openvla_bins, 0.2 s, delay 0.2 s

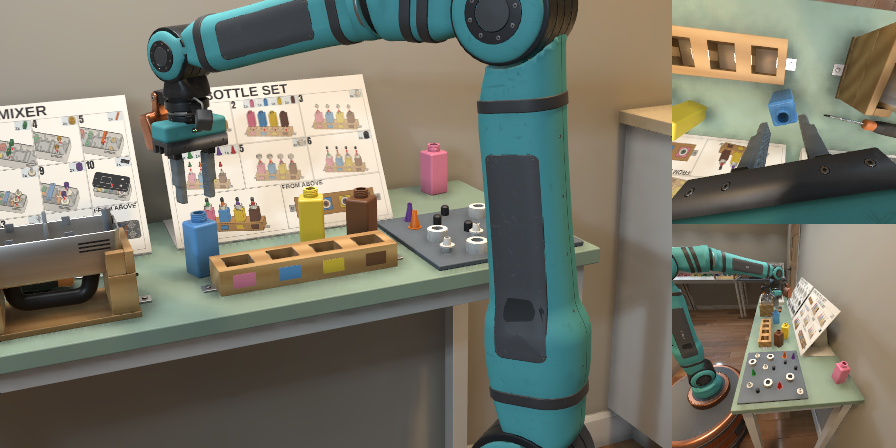R -227 -51 1373, 4 95 31, -77 23 -59, 40. Camera 506, -4 -95 -31

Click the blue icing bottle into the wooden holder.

128 128 129 128 128 128 92
